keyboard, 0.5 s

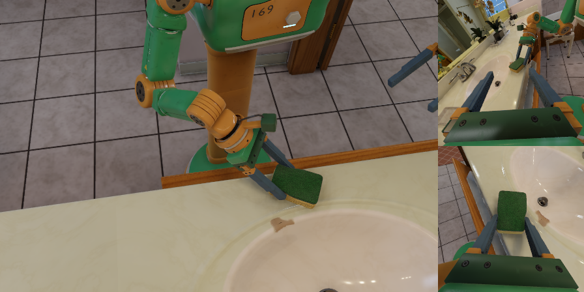R 143 672 332, 68 68 -26, -35 0 -94, 55. L 366 523 440, -80 29 -53, -46 27 85, 80. Camera 1551, 2 85 52, 100 -2 0

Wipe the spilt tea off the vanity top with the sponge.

R> d20 s38 x1 L> d1
